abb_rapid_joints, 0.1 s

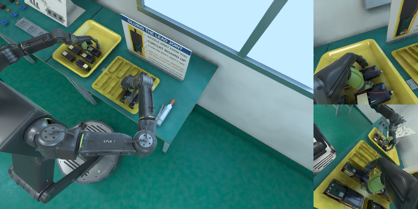R joints 65 57 -77 96 110 -61 -64, 441 -201 842, 2 3 -100, -2 100 3, 27, tips 15 25 124, 24 67 125, 6 66 124, -10 43 56, -22 41 51. L joints 39 42 -46 98 46 -56 52, 550 156 829, 1 -42 -91, -100 -3 1, 49, tips 15 -15 124, 23 -78 125, 6 -79 126, -10 -40 66, -22 -39 59. Torso joints 393. Base. Camera 145 -580 1797, 30 20 -93, 55 -84 0
T_ROB_R: MoveAbsJ [64.9,57.3,-77.3,96.3,109.7,-60.9,-64.4], vmax, fine, tool0;
T_ROB_R: g_MoveTo 26.9;
T_ROB_R: Set_thumb [15.0,24.6,124.0];
T_ROB_R: Set_index [23.6,66.7,125.3];
T_ROB_R: Set_middle [6.0,66.3,124.4];
T_ROB_R: Set_ring [-9.9,42.7,55.8];
T_ROB_R: Set_little [-21.5,41.4,50.9];
T_ROB_L: MoveAbsJ [39.0,42.0,-46.0,98.4,45.7,-56.0,52.1], vmax, fine, tool0;
T_ROB_L: g_MoveTo 48.6;
T_ROB_L: Set_thumb [15.0,-15.0,124.3];
T_ROB_L: Set_index [23.3,-78.3,125.3];
T_ROB_L: Set_middle [6.4,-78.9,125.5];
T_ROB_L: Set_ring [-9.8,-39.9,65.8];
T_ROB_L: Set_little [-21.5,-38.9,59.2];
Set_torso [392.9];
Set_base [0.0,0.0,0.0];

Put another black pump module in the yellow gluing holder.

T_ROB_R: g_MoveTo 12.2;
T_ROB_R: Set_thumb [15.5,32.6,122.0];
T_ROB_R: Set_index [23.1,62.7,123.8];
T_ROB_R: Set_middle [6.0,62.3,122.9];
T_ROB_R: Set_ring [-10.0,43.0,55.6];
T_ROB_R: Set_little [-21.1,41.3,50.9];
T_ROB_L: g_MoveTo 39.5;
T_ROB_L: Set_thumb [15.0,-18.1,124.3];
T_ROB_L: Set_index [23.3,-75.4,125.3];
T_ROB_L: Set_middle [6.4,-74.9,125.5];
T_ROB_L: Set_little [-21.3,-38.8,59.3];
